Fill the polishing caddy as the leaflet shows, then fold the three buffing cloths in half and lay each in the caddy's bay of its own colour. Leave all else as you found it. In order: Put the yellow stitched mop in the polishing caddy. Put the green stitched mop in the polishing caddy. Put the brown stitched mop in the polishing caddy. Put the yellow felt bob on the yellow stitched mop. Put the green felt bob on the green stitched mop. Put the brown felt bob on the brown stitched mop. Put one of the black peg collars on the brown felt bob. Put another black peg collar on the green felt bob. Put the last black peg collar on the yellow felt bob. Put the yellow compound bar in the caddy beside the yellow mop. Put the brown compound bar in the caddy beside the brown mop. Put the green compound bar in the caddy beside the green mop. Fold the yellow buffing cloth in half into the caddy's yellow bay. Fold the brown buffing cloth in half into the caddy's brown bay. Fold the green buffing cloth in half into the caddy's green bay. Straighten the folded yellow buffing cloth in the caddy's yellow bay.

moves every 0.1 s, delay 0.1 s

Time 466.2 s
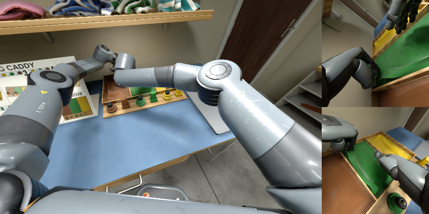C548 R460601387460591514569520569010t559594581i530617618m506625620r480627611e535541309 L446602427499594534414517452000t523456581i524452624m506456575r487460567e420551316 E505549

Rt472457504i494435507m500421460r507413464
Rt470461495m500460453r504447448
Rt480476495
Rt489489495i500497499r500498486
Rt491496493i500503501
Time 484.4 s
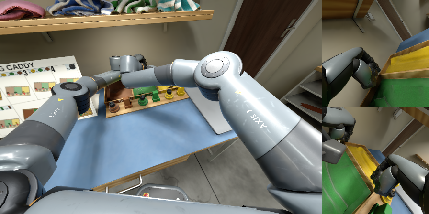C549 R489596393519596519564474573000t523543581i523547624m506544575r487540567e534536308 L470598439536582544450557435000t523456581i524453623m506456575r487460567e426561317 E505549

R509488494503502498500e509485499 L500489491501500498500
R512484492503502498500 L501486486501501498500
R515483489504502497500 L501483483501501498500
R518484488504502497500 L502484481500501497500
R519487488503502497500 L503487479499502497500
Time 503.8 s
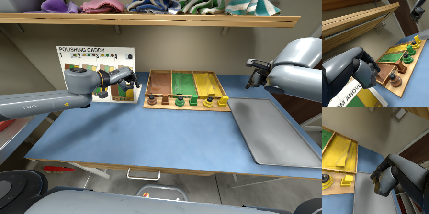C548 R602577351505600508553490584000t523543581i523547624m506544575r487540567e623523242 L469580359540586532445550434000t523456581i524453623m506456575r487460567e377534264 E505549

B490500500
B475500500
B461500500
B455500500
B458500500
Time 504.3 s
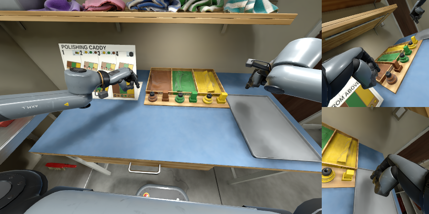C549 R602577351505600507553491584000t523543581i523547624m506544575r487540567e623523239 L469580358540586531445550434000t523456581i524453623m506456575r487460567e377534261 E505549

B469500500
B485500500
hold
hold
hold
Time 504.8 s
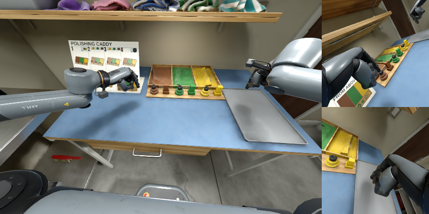C549 R602577351505600508553490584000t523543581i523547624m506544575r487540567e623523242 L469580359540586532445550434000t523456581i524453623m506456575r487460567e377534264 E505549

hold
hold
hold
hold
hold
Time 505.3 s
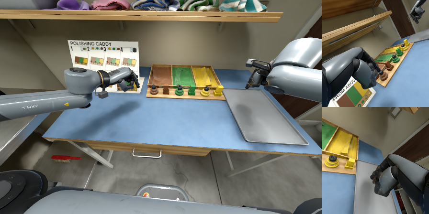C548 R602577351505600508553490584000t523543581i523547624m506544575r487540567e623523242 L469580359540586532445550434000t523456581i524453623m506456575r487460567e377534264 E505549

hold
hold
Lt500500506i501493503m500500503
Lt498507526i502474505m500496519r500501511
Lt495530541i504461504m500475541r500490537
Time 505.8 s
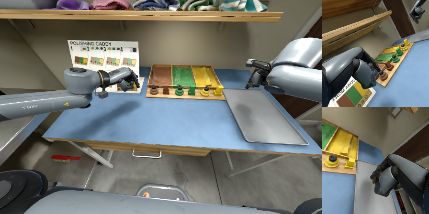C548 R602577351505600508553490584000t523543581i523547624m506544575r487540567e623523242 L469580359540586532445550434000t523456584i524448625m506456577r487460567e377534264 E505549

Lt495549535i504456499m500451544r498462552
Lt496550516i503468496m500443528r495437541
Lt498530501i502480495m500464509r495443517
Lt499514497m500480500r497472501
Lr499488498
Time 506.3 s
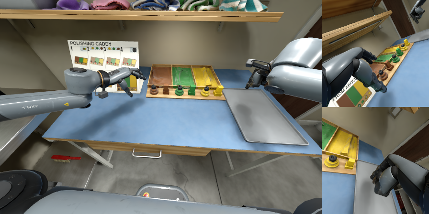C548 R602577351505600508553490584000t523543581i523547624m506544575r487540567e623523242 L469580359540586532445550434094t517509623i529399625m506399625r483400623e377534264 E505549

hold
Rt500501504i500506502m500500502
Rt499497521i502522505m500502515r500499507
Rt496477539i504542503m500517536r500506531
Rt495453537i505549498m500548545r498536552
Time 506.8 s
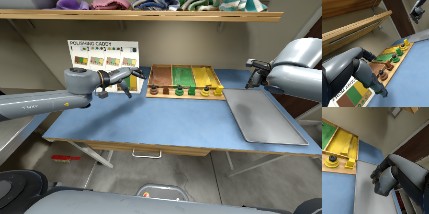C548 R602577351505600508553490584000t523543594i525560627m506544585r487539572e623523242 L469580359540586532445550434096t517513622i529398625m506393625r482394621e377534264 E505549

Rt495451521i503535496m500558532r495564544
Ri502523495m500539513r495560521
Rt499483498m500520501r497529503
Rm500509500r499512498
hold
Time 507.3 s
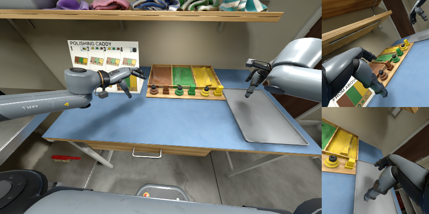C548 R602577351505600508553490584094t517491623i529604624m506600625r483602622e623523242 L469580359540586532445550434096t517513622i529398625m506393625r482394621e377534264 E505549

hold
hold
Rr500501500
hold
hold
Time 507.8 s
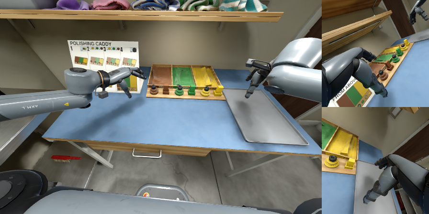C548 R602577351505600508553490584096t517488622i529606624m506607625r482607621e623523242 L469580359540586532445550434096t517513622i529398625m506393625r482394621e377534264 E505549

hold
hold
hold
hold
hold
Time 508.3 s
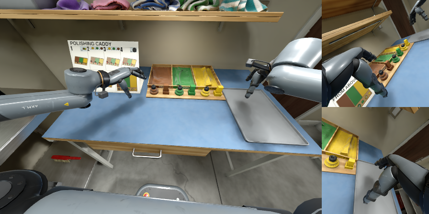C548 R602577351505600508553490584096t517488622i529606624m506607625r482607621e623523242 L469580359540586532445550434096t517513622i529398625m506393625r482394621e377534264 E505549

done
